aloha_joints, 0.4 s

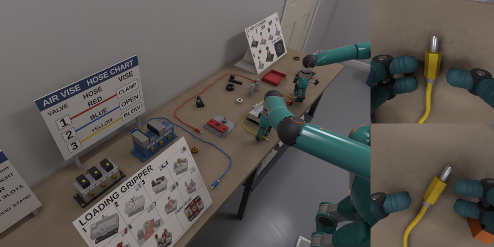R joints 65 94 -63 101 -86 71 92, 437 -450 11, 1 0 -100, -38 92 0, 41, tips 0 -29 130, 12 29 131, -12 29 131. L joints 108 24 -91 74 -83 74 154, 506 -44 9, 0 0 -100, 13 99 0, 27, tips 0 22 129, 12 -21 131, -12 -21 131. Torso joints 447. Base. Camera 375 885 884, 39 -63 -67, -86 -52 -1
[1.881, 0.425, -1.595, 1.287, -1.449, 1.287, 2.680, 0.21, 0.000, 0.022, 0.129, 0.012, -0.021, 0.131, -0.012, -0.021, 0.131, 1.133, 1.633, -1.092, 1.765, -1.506, 1.245, 1.607, 0.33, 0.000, -0.029, 0.130, 0.012, 0.029, 0.131, -0.012, 0.029, 0.131, 0.447, 0.000, 0.000, 0.000]

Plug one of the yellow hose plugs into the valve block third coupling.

[1.863, 0.415, -1.605, 1.278, -1.465, 1.269, 2.679, 0.21, 0.000, 0.022, 0.129, 0.012, -0.021, 0.131, -0.012, -0.021, 0.131, 1.115, 1.619, -1.100, 1.759, -1.525, 1.220, 1.611, 0.33, 0.000, -0.030, 0.130, 0.012, 0.029, 0.131, -0.012, 0.029, 0.131, 0.447, 0.000, 0.000, 0.000]
